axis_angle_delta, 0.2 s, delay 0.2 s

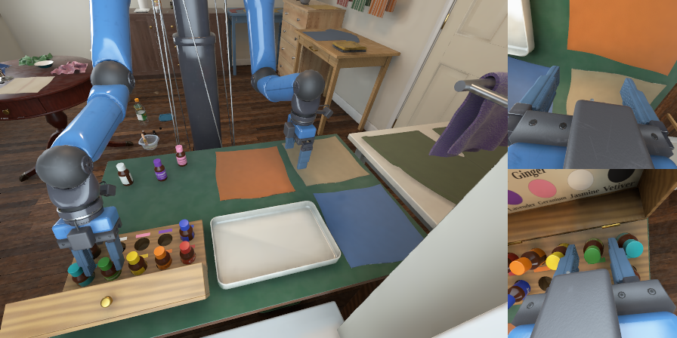R 725 -276 81, 34 0 -94, -1 -100 0, 46. L 499 244 112, 0 0 -100, -100 0 0, 94. Base. Camera 1023 -44 569, -71 21 -67, 25 97 3

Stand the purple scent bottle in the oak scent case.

right position: -0.1 0.0 0.4
left position: 0.0 0.0 0.0
base: 0.0 0.0 0.0
